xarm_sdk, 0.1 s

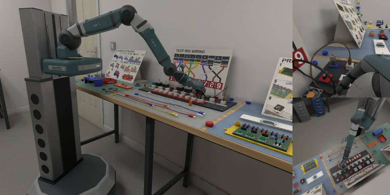R 762 243 45, 32 62 -72, 90 -43 3, 0, tips 16 38 124, 17 57 125, 6 45 63. Base. Camera 798 -819 297, -32 91 -27, 94 34 3
arm.set_servo_cartesian([761.6, 243.5, 45.5, 177.5, -44.2, 66.1])
arm.set_gripper_position(0)
arm.move_thumb(15.8, 38.4, 123.5)
arm.move_index(16.9, 56.8, 124.7)
arm.move_middle(6.4, 44.6, 63.4)
base.move(0.0, 0.0, 0.0)

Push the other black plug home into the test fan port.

arm.set_servo_cartesian([762.0, 247.1, 38.6, 178.0, -43.9, 65.9])
arm.move_thumb(17.8, 62.6, 112.7)
arm.move_index(20.6, 32.7, 113.2)
arm.move_middle(6.3, 44.5, 63.9)
base.move(-0.1, 0.0, 0.0)
